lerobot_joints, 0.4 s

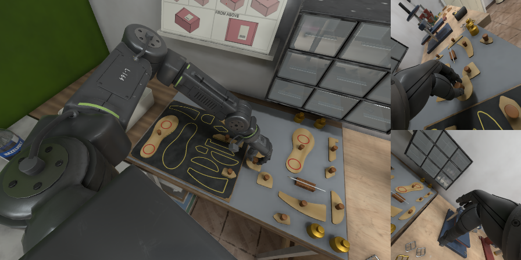R joints 129 115 -116 140 73 -53 17, 399 -341 292, 33 9 -94, 91 24 34, 81, tips 13 -10 103, 18 89 104, 3 90 105, -11 90 102, -24 88 86. L joints 92 40 -124 106 82 -22 0, 468 77 69, -1 1 -100, -38 92 1, 10, tips 13 -27 105, 20 -50 106, 5 -50 105, -9 -36 47, -19 -35 43. Torso joints 850. Base. Head 40 52. Camera 110 47 613, 47 40 -79, 64 -77 0
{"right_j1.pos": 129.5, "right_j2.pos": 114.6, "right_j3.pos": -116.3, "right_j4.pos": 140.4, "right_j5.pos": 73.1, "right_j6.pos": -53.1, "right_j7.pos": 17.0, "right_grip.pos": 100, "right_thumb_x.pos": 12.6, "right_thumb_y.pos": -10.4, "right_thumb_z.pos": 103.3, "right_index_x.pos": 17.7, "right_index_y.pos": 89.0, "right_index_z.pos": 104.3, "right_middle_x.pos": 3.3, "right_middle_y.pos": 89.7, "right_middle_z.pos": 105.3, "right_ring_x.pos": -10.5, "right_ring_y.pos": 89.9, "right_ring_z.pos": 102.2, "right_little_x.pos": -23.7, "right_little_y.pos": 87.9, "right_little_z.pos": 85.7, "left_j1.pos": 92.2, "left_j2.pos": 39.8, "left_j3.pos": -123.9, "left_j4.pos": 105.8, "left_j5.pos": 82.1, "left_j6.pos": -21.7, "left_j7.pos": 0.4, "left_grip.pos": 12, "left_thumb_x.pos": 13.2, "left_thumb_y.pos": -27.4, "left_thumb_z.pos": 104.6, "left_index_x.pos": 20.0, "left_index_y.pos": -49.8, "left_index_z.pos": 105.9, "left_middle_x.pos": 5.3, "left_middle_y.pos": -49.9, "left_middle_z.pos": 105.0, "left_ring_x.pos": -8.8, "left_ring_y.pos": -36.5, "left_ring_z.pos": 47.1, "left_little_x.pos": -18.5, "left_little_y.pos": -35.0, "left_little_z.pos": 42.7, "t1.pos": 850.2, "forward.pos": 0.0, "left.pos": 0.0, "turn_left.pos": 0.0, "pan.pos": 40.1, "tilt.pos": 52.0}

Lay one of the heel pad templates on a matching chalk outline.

{"right_j1.pos": 128.9, "right_j2.pos": 114.4, "right_j3.pos": -115.8, "right_j4.pos": 140.3, "right_j5.pos": 73.1, "right_j6.pos": -52.9, "right_j7.pos": 17.1, "right_grip.pos": 100, "right_thumb_x.pos": 12.5, "right_thumb_y.pos": -10.3, "right_thumb_z.pos": 103.3, "right_index_x.pos": 17.8, "right_index_y.pos": 89.0, "right_index_z.pos": 104.3, "right_middle_x.pos": 3.3, "right_middle_y.pos": 89.6, "right_middle_z.pos": 105.3, "right_ring_x.pos": -10.6, "right_ring_y.pos": 89.9, "right_ring_z.pos": 102.2, "right_little_x.pos": -23.7, "right_little_y.pos": 87.8, "right_little_z.pos": 85.8, "left_j1.pos": 80.2, "left_j2.pos": 45.3, "left_j3.pos": -108.3, "left_j4.pos": 107.9, "left_j5.pos": 40.3, "left_j6.pos": -44.3, "left_j7.pos": 61.4, "left_grip.pos": 0, "left_thumb_x.pos": 14.7, "left_thumb_y.pos": -37.4, "left_thumb_z.pos": 101.6, "left_index_x.pos": 18.7, "left_index_y.pos": -43.8, "left_index_z.pos": 104.0, "left_middle_x.pos": 5.2, "left_middle_y.pos": -46.3, "left_middle_z.pos": 103.6, "left_ring_x.pos": -9.0, "left_ring_y.pos": -35.8, "left_ring_z.pos": 47.8, "left_little_x.pos": -17.9, "left_little_y.pos": -35.0, "left_little_z.pos": 43.4, "t1.pos": 849.8, "forward.pos": 0.0, "left.pos": -0.1, "turn_left.pos": 0.0, "pan.pos": 40.1, "tilt.pos": 52.0}
